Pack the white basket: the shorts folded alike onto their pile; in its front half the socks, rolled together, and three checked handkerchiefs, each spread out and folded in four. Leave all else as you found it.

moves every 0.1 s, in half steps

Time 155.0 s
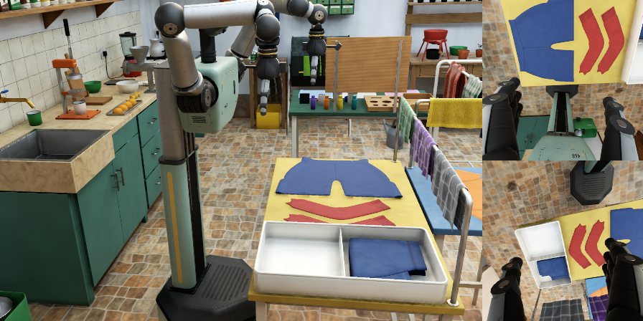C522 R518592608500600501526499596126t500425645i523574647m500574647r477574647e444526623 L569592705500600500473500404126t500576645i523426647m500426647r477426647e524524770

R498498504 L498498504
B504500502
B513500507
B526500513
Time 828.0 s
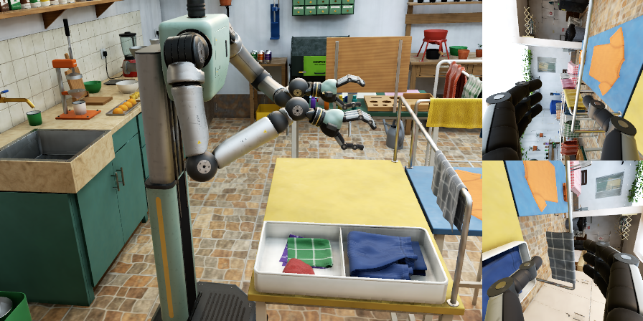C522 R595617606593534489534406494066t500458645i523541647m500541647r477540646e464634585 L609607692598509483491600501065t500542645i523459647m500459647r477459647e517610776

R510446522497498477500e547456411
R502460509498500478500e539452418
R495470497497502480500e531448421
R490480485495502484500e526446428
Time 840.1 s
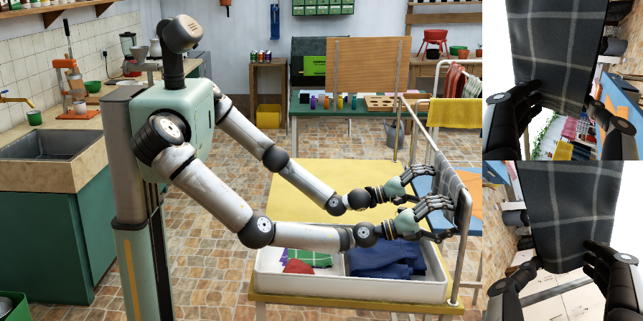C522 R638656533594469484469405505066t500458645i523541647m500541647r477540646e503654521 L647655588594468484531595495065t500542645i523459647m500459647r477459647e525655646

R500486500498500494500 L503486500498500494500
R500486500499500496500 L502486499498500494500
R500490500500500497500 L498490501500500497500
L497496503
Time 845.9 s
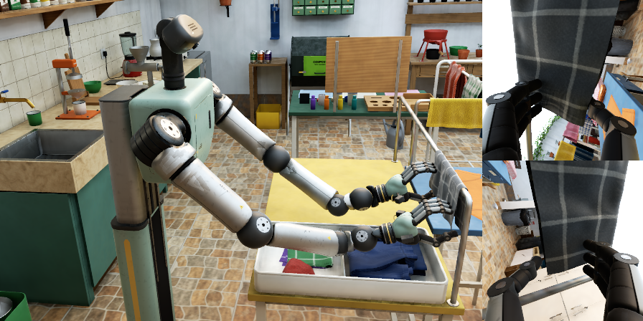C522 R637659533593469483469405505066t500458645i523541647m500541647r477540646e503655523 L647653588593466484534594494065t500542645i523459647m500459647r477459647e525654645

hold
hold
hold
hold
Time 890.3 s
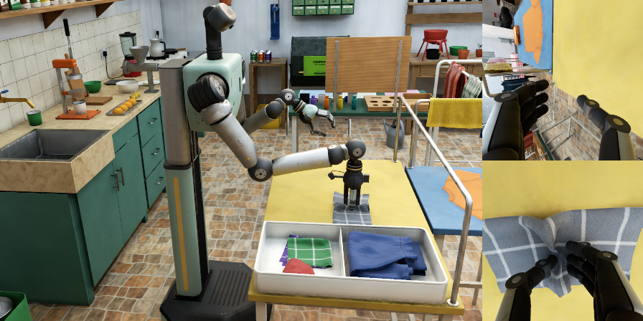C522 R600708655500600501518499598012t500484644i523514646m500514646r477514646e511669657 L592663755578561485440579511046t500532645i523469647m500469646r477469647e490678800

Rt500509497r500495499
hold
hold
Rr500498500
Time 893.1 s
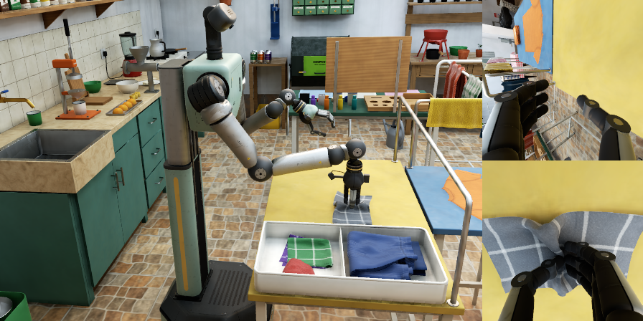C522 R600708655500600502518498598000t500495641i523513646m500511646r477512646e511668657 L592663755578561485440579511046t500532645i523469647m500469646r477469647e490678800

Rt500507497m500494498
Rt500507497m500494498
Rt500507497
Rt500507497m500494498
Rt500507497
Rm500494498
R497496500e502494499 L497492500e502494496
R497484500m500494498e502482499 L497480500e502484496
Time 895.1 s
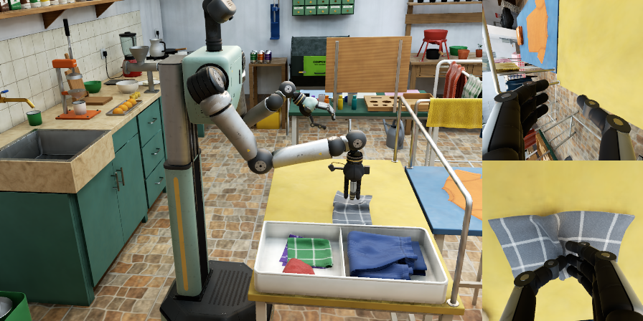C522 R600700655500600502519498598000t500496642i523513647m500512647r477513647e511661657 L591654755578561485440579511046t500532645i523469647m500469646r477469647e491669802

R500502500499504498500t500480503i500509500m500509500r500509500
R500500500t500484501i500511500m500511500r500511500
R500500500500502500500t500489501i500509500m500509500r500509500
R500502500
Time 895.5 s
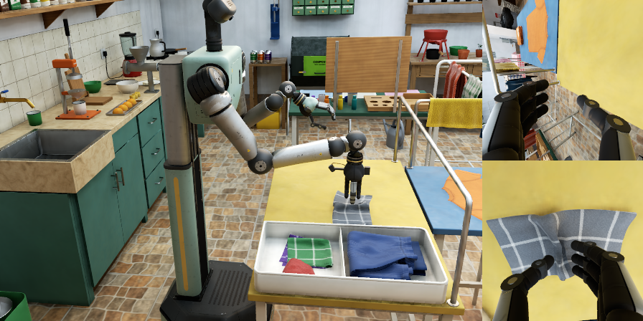C522 R600701655500600501521499598030t500476645i523523647m500523647r477523647e511661656 L592654755578561485440579511046t500532645i523469647m500469646r477469647e491669802

hold
R497504500t500498500r500501500
R497504500
R500504500
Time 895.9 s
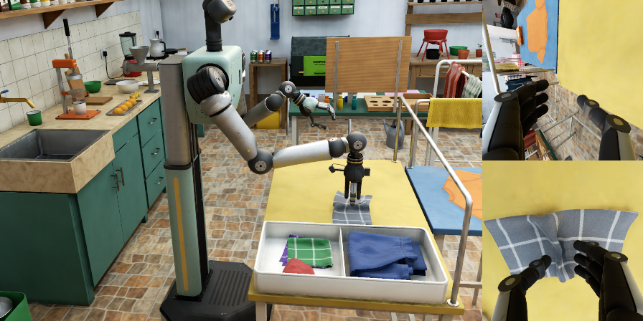C522 R600702655500600501522499598035t500473645i523526647m500526647r477526647e511661657 L592654755578561485440579511046t500532645i523469647m500469646r477469647e491670802

R500504500
hold
hold
hold
R497502500
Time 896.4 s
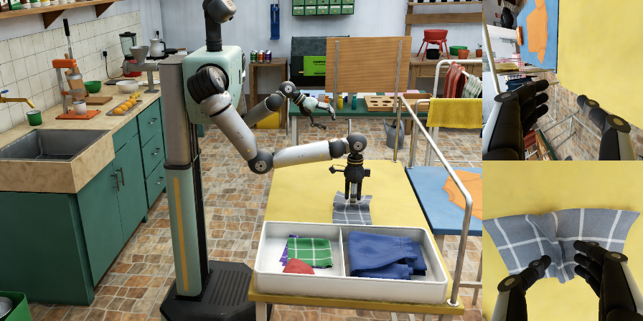C522 R601702655500600501522499598036t500472645i523526647m500526647r477526647e511661657 L592654755578561485440579511046t500532645i523469647m500469646r477469647e491669802

R499508498
R499508498
R499508498
R499508498498500501500
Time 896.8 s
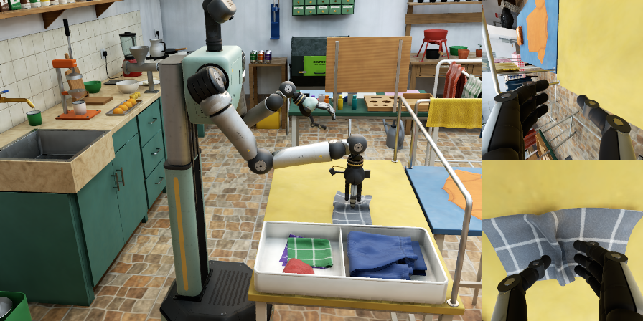C522 R601704655500600501522499598036t500472645i523526647m500526647r477526647e511661657 L592654755578561485440579511046t500532645i523469647m500469646r477469647e491669802

R499508498
R499506498
R497508500
R497508500
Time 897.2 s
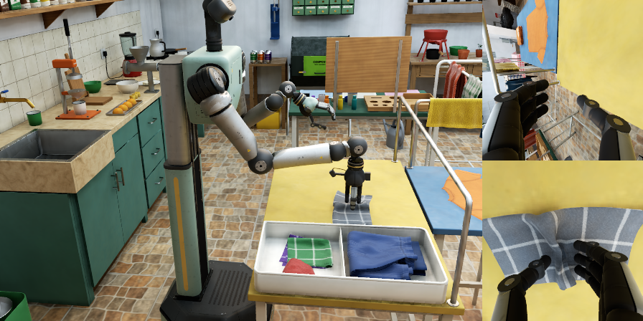C522 R601706655500600500522500598036t500472645i523526647m500526647r477526647e511661656 L592654755578561485440579511046t500532645i523469647m500469646r477469647e491669802

R497508500
R497508500
R497508500
hold
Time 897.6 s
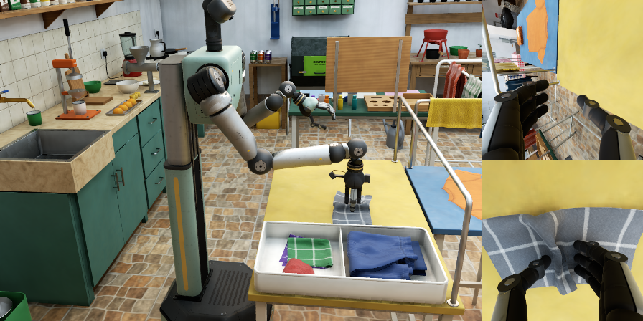C522 R601708655500600500522500598036t500472645i523526647m500526647r477526647e511661656 L592654755578561485440579511046t500532645i523469647m500469646r477469647e491669802

hold
R499502498
hold
hold
R499498498
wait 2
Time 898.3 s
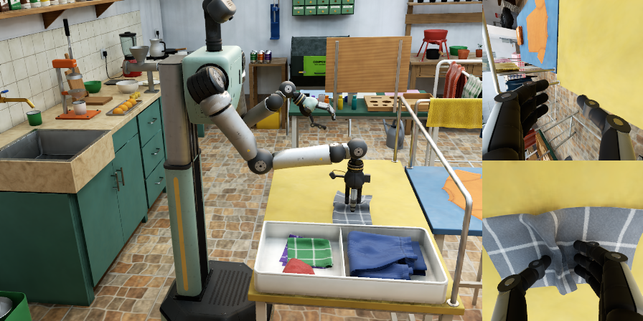C522 R601708655500600500522500598036t500472645i523526646m500526647r477526647e511661656 L592654755578561485440579511046t500532645i523469647m500469646r477469647e491670802

hold
R497502500t500499500i500501500m500501500r500501500
Rt500495500i500505500m500505500r500505500
R496502501t500491500i500508500m500509500r500510500
Rt500487500i500511500m500514500r500515500
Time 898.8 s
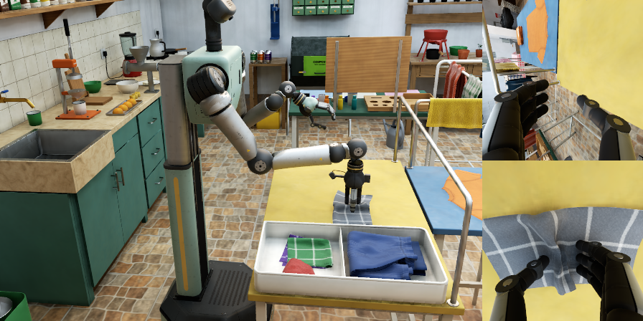C522 R601708655500600500522500598045t500468645i523531646m500531646r477531646e511661656 L592654755578561485440579511046t500532645i523469647m500469646r477469647e491669802

R497502500t500483499i500513500m500517499r500518499
Rt500485499i500512500m500515499r500515499
Rt500491500i500510500m500511500r500511500
Rt500499500i500507500m500505500r500505500
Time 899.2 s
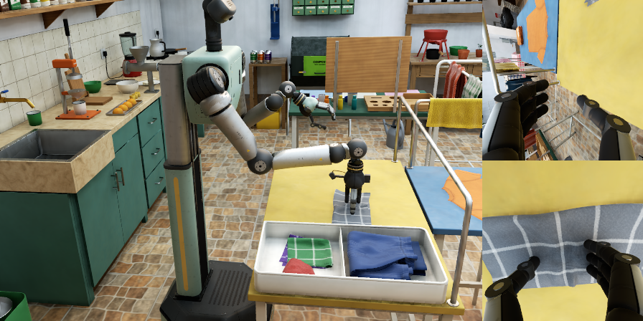C522 R601708655500600501522499598075t500453645i523542646m500546646r477547646e511661656 L592654755578561485440579511046t500532645i523469647m500469646r477469647e491670802

Rt500503501m500497501r500496501
Rt500504500m500494500r500494500
Ri500499500m500498500r500498500
R497502500t500506499i500495500m500497500r500497500
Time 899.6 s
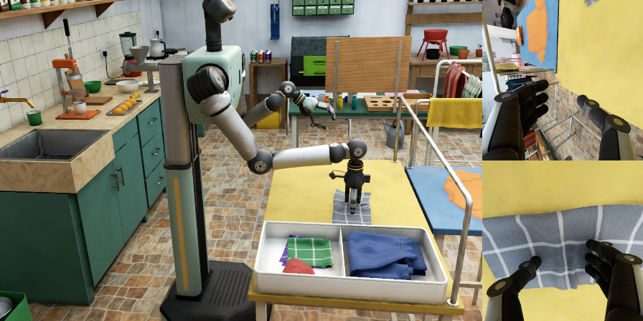C522 R601708655500600501521499598069t500457645i523544646m500544646r477544646e511661656 L592654755578561485440579511046t500532645i523469647m500469646r477469647e491670802

Rt500510499i500492500m500496500r500496500
Ri500492500m500495500r500495500
Rt500508500i500493500m500494500r500494500
Rt500504500i500494500m500495500r500495500
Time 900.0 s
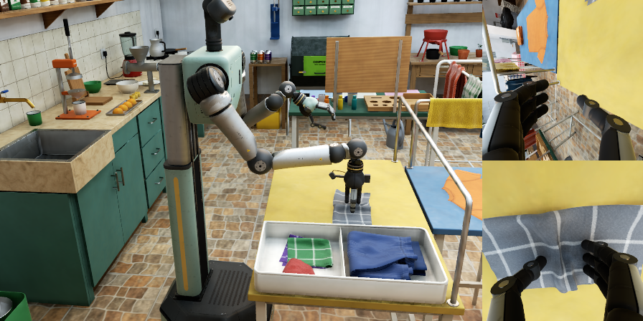C522 R601708655500600501521499598056t500466644i523537646m500539646r477540646e511661657 L592654755578561485440579511046t500532645i523469647m500469646r477469647e491670802

Rm500496500r500496500
Ri500496500m500497500r500496500
hold
Rm500498500
Rt500504500i500496500m500496500r500496500
Rt500507499i500495500m500495500r500495500
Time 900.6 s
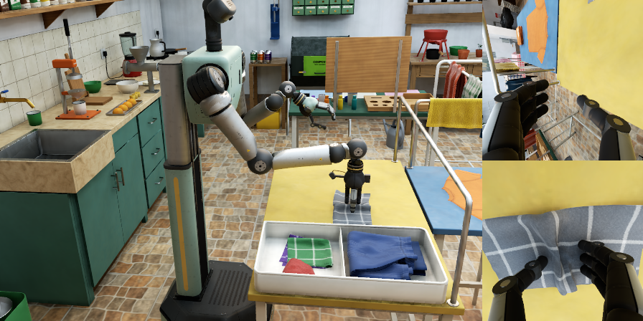C522 R601708655500600501522499598049t500468644i523532646m500535646r477535646e511661657 L592654755578561485440579511046t500532645i523469647m500469646r477469647e491670802

Rt500508499i500495500m500495500r500495500
Rt500507499i500495500m500495500r500495500
Rt500506500i500495500m500495500r500495500
Rt500505500i500495500m500495500r500495500
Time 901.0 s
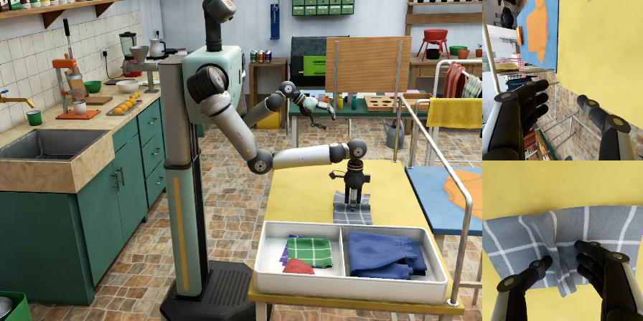C522 R601708655500600501522499598036t500476643i523527646m500529646r477530646e511661657 L592654755578561485440579511046t500532645i523469647m500469646r477469647e491670802

Rt500505500i500495500m500495500r500495500
Rt500505500i500495500m500495500r500495500
Ri500495500m500495500r500495500
Rt500504499i500496499m500496500r500495500
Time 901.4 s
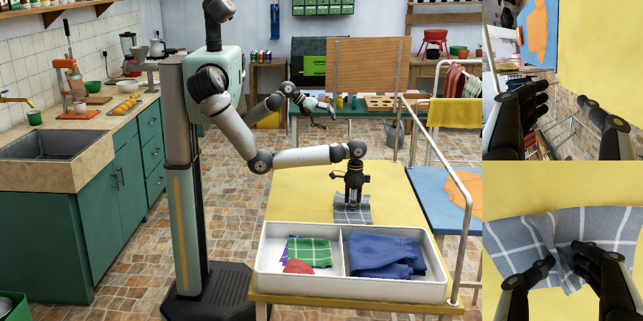C522 R601708655500600501522499598026t500480643i523521646m500524646r477525646e511661656 L592654755578561485440579511046t500532645i523469647m500469646r477469647e491670802

Rt500504499i500496500m500496500r500496500
Rt500504499i500496500m500496500r500496500
Rt500504500
Ri500497500r500497500
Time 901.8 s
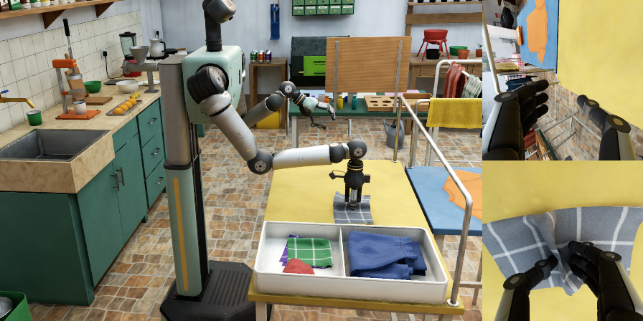C522 R601708655500600501521499598018t500484643i523517646m500520646r477521646e511661656 L592654755578561485440579511046t500532645i523469647m500469646r477469647e491670802

Rt500501501r500499500
Rt500499501
Rm500499500r500499500
Rt500503499i500498500m500497500r500497500
Rt500504499i500497500
Rt500504499m500497500r500497500
Rt500504499i500497500m500497500r500497500
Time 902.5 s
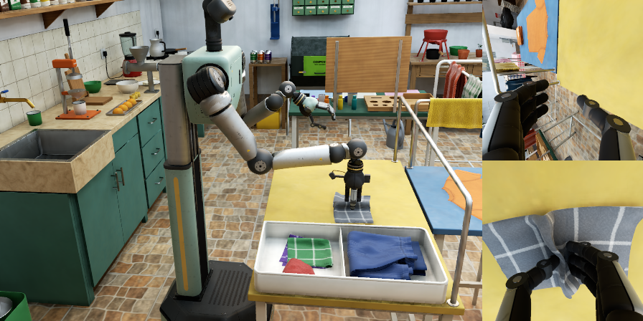C522 R601709655500600501522500598012t500487643i523514646m500517646r477517645e511661656 L592654755578561485440579511046t500532645i523469647m500469646r477469647e491670802

Rm500497500
Rt500503500i500498500r500498500
Rt500503500i500498500m500497500r500498500
Ri500498500r500498500
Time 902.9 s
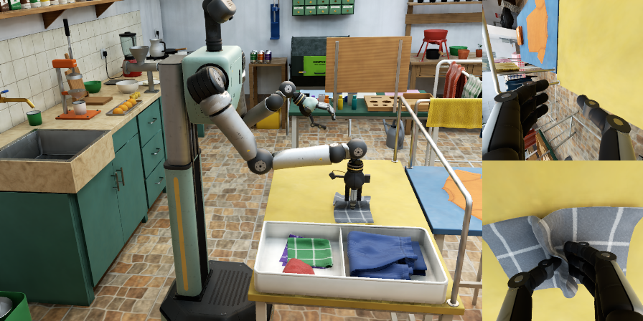C522 R601709655500600501522500598008t500489643i523512646m500515646r477515645e511661656 L592654755578561485440579511046t500532645i523469647m500469646r477469647e491670802

Rt500503499i500497499r500498500
Rt500503499m500497499r500498500
Rt500503499i500497499r500498500
Ri500498500
Rt500503499
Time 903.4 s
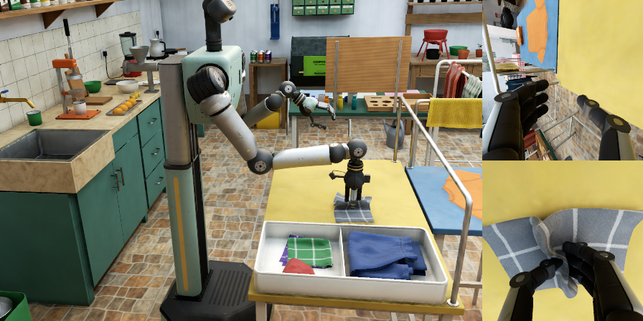C522 R601709655500600501522500598004t500491642i523509645m500513645r477512645e511661656 L592654755578561485440579511046t500532645i523469647m500469646r477469647e491670802

Rm500498500r500499500
Rm500497500
Ri500498500r500499500
Rr500499500
Rt500502500r500499500
hold
Rr500499500
Rt500503499i500498499m500497499
R499498498r500498500 L499496498e502498496
R499488498t500503499e500488500 L499486498e502490496
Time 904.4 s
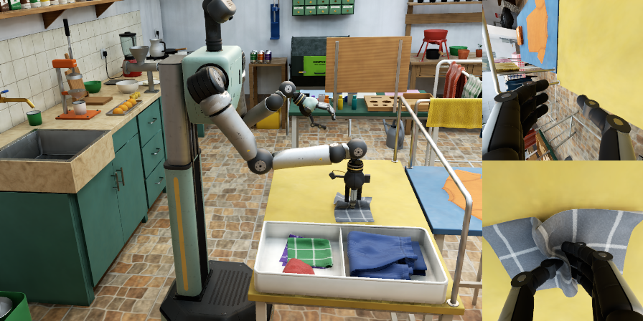C522 R601708655500600500522500598002t500493643i523508645m500512646r477511645e511661656 L592654755578561485440579511046t500532645i523469647m500469646r477469647e491669802

R497474500e500474500 L496472498e502476496
R497462500t500503499e500462500 L496460498e502462499
R497450500i500498500e503456500 L496450498e509452508
R497446500m500496499e504456499 L496446498e517450517
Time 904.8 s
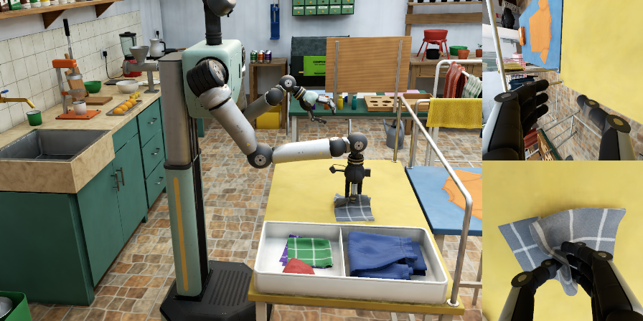C522 R601701655500600500522500598001t500493643i523507645m500512646r477509645e511653656 L592646755578561485440579511046t500532645i523469647m500469646r477469647e492661803

R500452500t500503499e503458500 L497450500e512454508
R500458500e503458500 L497458500e503460497
R497458500i500498499r500499500e503458500 L497458497e501462494
R497458500t500504499e502460499 L496458498e502462496
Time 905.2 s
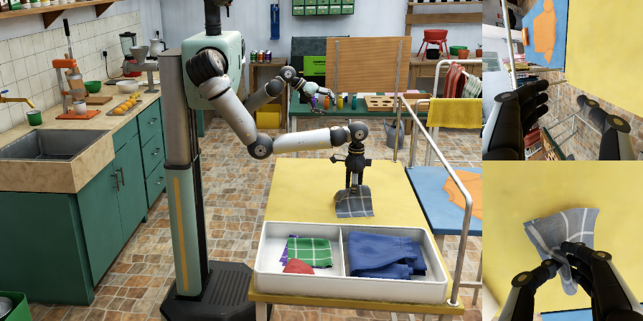C522 R601691655500600500521500598001t500493643i523507646m500512646r477509645e511644656 L592636755578561485440579511046t500532645i523469647m500469646r477469647e494652805

R497462500e502460499 L497462500e499464493
R499460498e503458500 L497460500e502462496
R499460498m500495499e503458500 L496458498e502462496
R497462500i500498500e502460499 L497462497e498464491
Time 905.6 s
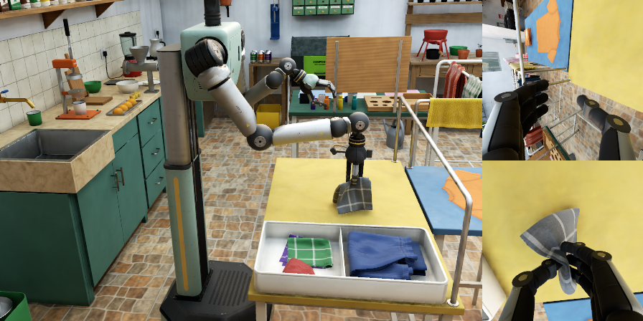C522 R601682655500600500522500598001t500493643i523507645m500512646r477509645e511636656 L592627755578561485440579511046t500532645i523469647m500469646r477469647e493643805

R497460500r500499500e502460499 L499460498e499462493
R499458498t500504498e503458500 L496458498e502460496
R499460498t500505498i500497499e501458502 L496458498e498462491
R497468500r500498499e500460500 L496468498e487470472
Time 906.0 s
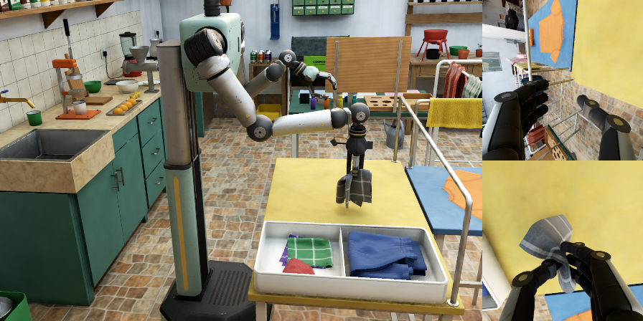C522 R601673655500600500522500598001t500493643i523506646m500512647r477508646e511627656 L592618755578561485440579511046t500532645i523469647m500469646r477469647e493634805

R497482500e500472500 L497482500e486484470
hold
Rm500494498r500499500
hold
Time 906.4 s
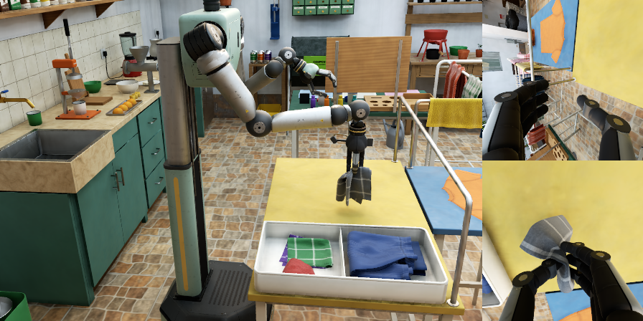C522 R601672655500600500522500598001t500493643i523506646m500512647r477507645e511623656 L591616755578561485440579511046t500532645i523469647m500469646r477469647e491632801

hold
hold
hold
hold
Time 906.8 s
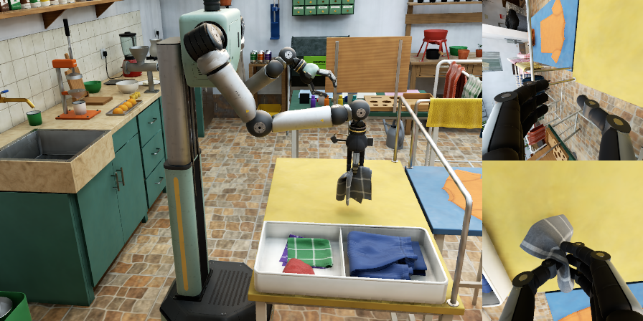C522 R601671655500600500522500598001t500493643i523506646m500512647r477507645e511623656 L592616755578561485440579511046t500532645i523469647m500469646r477469647e491632802

hold
hold
hold
hold
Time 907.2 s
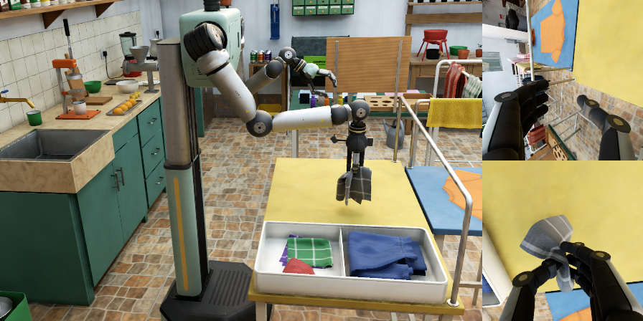C522 R601671655500600500522500598001t500493643i523506646m500512647r477507645e511623656 L592616755578561485440579511046t500532645i523469647m500469646r477469647e491632802

hold
hold
hold
R497498500
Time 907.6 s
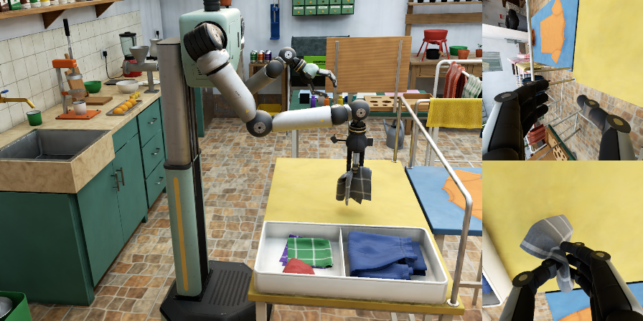C522 R601671655500600500522500598001t500493643i523506646m500512647r477507645e511623656 L592616755578561485440579511046t500532645i523469647m500469646r477469647e491632802

hold
hold
hold
Rt500501500i500502500m500499500r500502501
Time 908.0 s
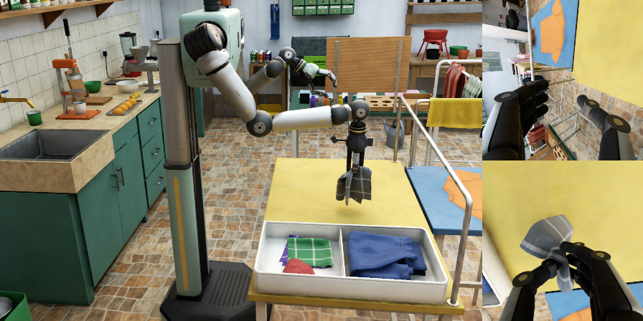C522 R601671655500600500522500598001t500493643i523506646m500512647r477507645e511623656 L592616755578561485440579511046t500532645i523469647m500469646r477469647e491632801

Rt500503499m500494498r500503500
Ri500502500
Ri500502500r500502500
Ri500502500r500503500
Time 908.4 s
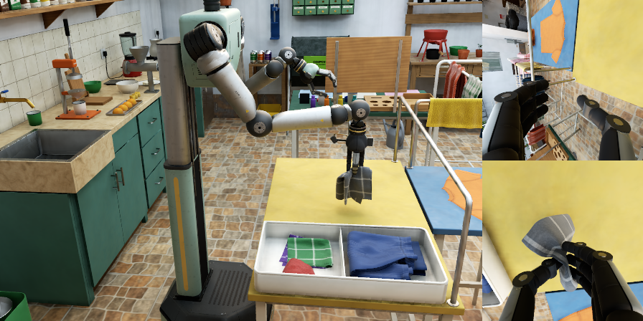C522 R601671655500600500522500598001t500493644i523509646m500511647r477510645e511623656 L592616755578561485440579511046t500532645i523469647m500469646r477469647e491632801

Ri500502500r500503500
Ri500502500r500503500
Ri500502500r500504501
Ri500502500r500504501
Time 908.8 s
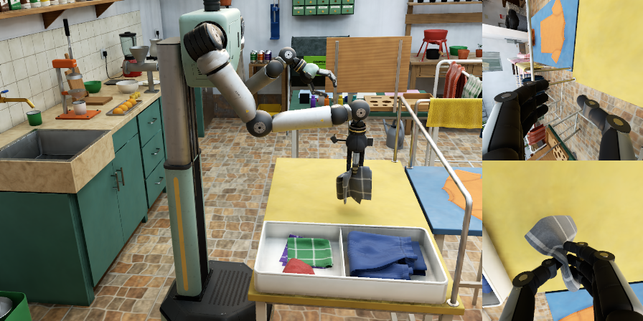C522 R601671655500600500522500598001t500493644i523511646m500511647r477513646e511623656 L592616755578561485440579511046t500532645i523469647m500469646r477469647e491632801

Ri500503500r500504501
Rr500504501
Ri500503500r500504500
Ri500503500
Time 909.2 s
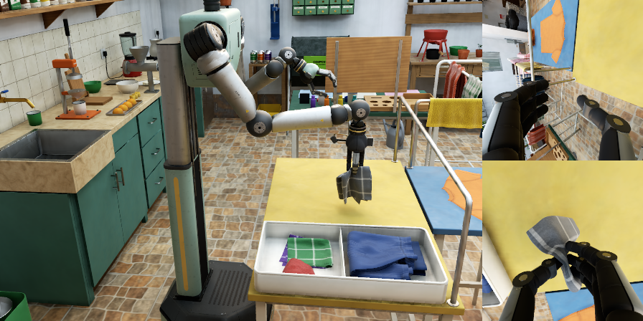C522 R601671655500600500522500598001t500493644i523514646m500511647r477518647e511623656 L592616755578561485440579511046t500532645i523469647m500469646r477469647e491632801

Ri500504500
hold
Ri500504501
hold
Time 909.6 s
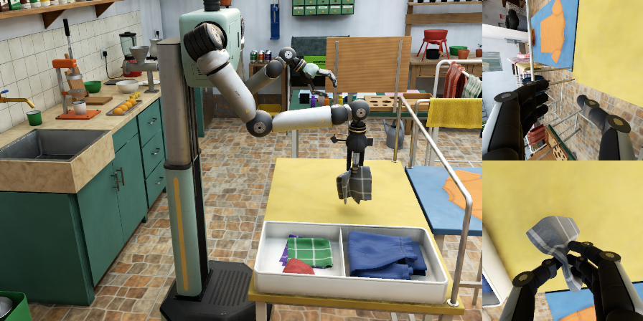C522 R601671655500600500522500598001t500493644i523519647m500511647r477520646e511623656 L592616755578561485440579511046t500532645i523469647m500469646r477469647e491632801

hold
Ri500501500
hold
hold
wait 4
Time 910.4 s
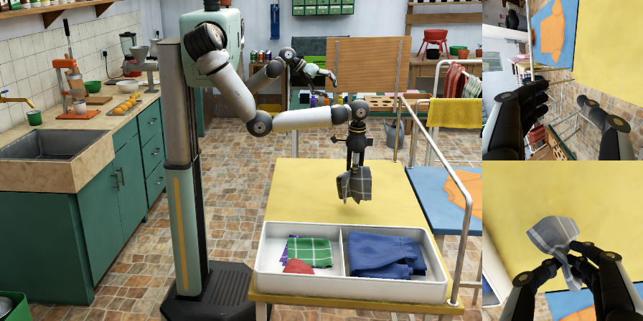C522 R601671655500600500522500598001t500493644i523519647m500511647r477520646e511623656 L592616755578561485440579511046t500532645i523469647m500469646r477469647e491632801

R486486498501510494500
R475474497501520492500
R471472495500524490500
R472474494498524491500
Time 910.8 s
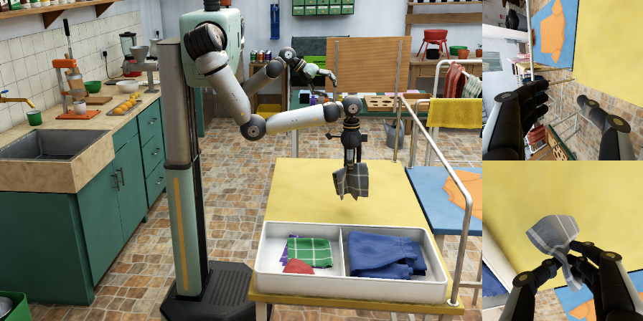C522 R596667655506600500535498594001t500493644i523519647m500511647r477520646e505627656 L592616755578561485440579511046t500532645i523469647m500469646r477469647e491632801

R468476492499524493500
R468478492501524492500
R468480492501524492500
R467482491499524493500
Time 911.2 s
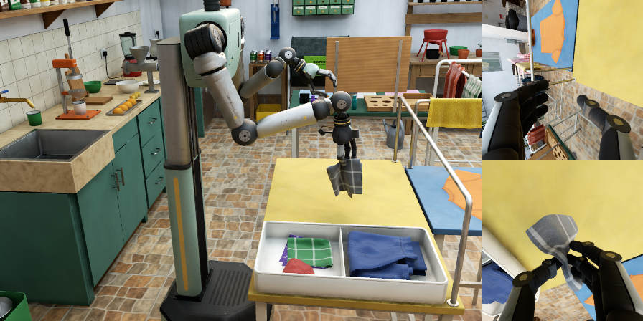C522 R590662653512599499552495585000t500493644i523519647m500511647r477520646e497630654 L592616755578561485440579511046t500532645i523469647m500469646r477469647e491632801

R466484489499524493500
R466486489502524493500
R463488486503524495500
R462490484505524496500
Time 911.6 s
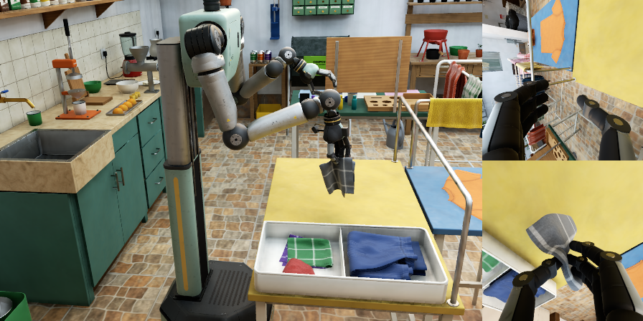C522 R582659650516599497566491574000t500493644i523519647m500511647r477520646e489633651 L592616755578561485440579511046t500532645i523469647m500469646r477469647e491632801

R461490483505524496500
R459490481503524495500
R457490481503526495500
R455490479503524495500
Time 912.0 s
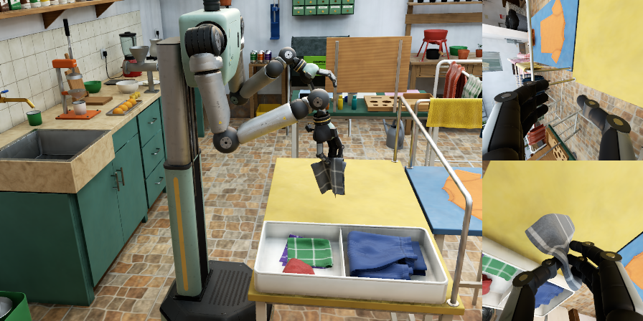C522 R574657646520598497579486560000t500493644i523519647m500511647r477520646e481635648 L592616755578561485440579511046t500532645i523469647m500469646r477469647e491632801

R455492479505524496500e458504483
R457494481505524496500
R458496480503524495500
R457496481503524495500
